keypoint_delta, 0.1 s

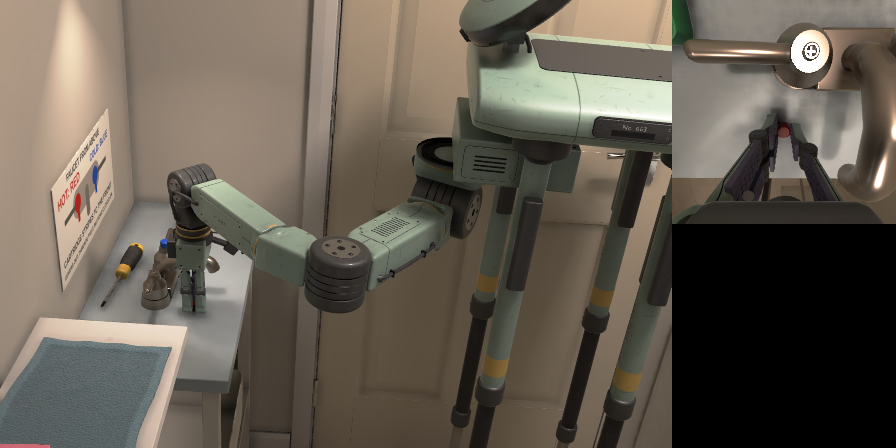R -210 933 1331, 0 100 0, 2 0 100, 16. Camera 954, 3 49 87, 100 -6 0

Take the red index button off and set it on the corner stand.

R500500500501499516500499485
